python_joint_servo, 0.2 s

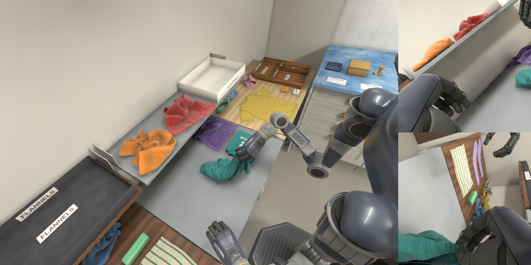R joints 0 12 -3 118 39 -92 -90, 444 -69 216, 61 6 -79, -10 99 0, 0, tips 15 47 121, 22 59 125, 4 59 124, -13 55 122, -27 56 109. L joints 78 -4 -14 119 74 -101 -67, 360 292 222, 50 -28 -82, -71 40 -57, 40, tips 15 -19 124, 21 -74 125, 4 -74 125, -13 -75 122, -28 -77 109. Torso joints 661. Base. Camera 250 497 978, 43 -56 -71, -84 -54 -8
right.servo_j([-0.004, 0.206, -0.061, 2.053, 0.682, -1.607, -1.567])
right.gripper.move(0.000)
right.move_thumb(0.015, 0.047, 0.121)
right.move_index(0.022, 0.059, 0.125)
right.move_middle(0.004, 0.059, 0.124)
right.move_ring(-0.013, 0.055, 0.122)
right.move_little(-0.027, 0.056, 0.109)
left.servo_j([1.359, -0.072, -0.249, 2.071, 1.290, -1.756, -1.177])
left.gripper.move(0.040)
left.move_thumb(0.015, -0.019, 0.124)
left.move_index(0.021, -0.074, 0.125)
left.move_middle(0.004, -0.074, 0.125)
left.move_ring(-0.013, -0.075, 0.122)
left.move_little(-0.028, -0.077, 0.109)
torso.move(0.661)
base.move(0.000, 0.000, 0.000)

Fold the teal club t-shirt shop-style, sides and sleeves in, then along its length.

right.servo_j([-0.007, 0.108, -0.065, 2.089, 0.667, -1.570, -1.585])
right.move_thumb(0.017, 0.056, 0.117)
right.move_index(0.020, 0.049, 0.122)
right.move_middle(0.004, 0.056, 0.123)
right.move_little(-0.027, 0.057, 0.109)
